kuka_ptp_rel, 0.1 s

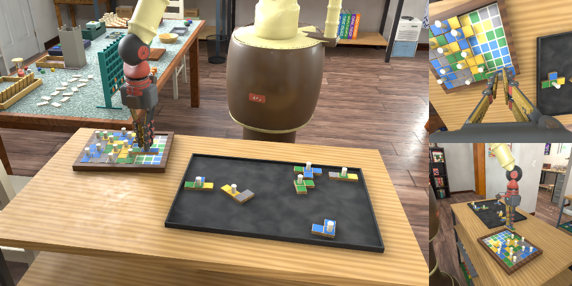R joints 19 40 28 78 0 34 -28, 633 -199 92, 0 0 -100, -16 99 1, 12. Torso joints 383. Camera 1436 409 668, -78 -37 -51, -43 90 0

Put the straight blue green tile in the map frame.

PTP_REL {A1 -0.08, A2 0.91, A3 0.16, A4 -0.58, A5 0.00, A6 -0.43, A7 0.33}
GRIP(0.4)
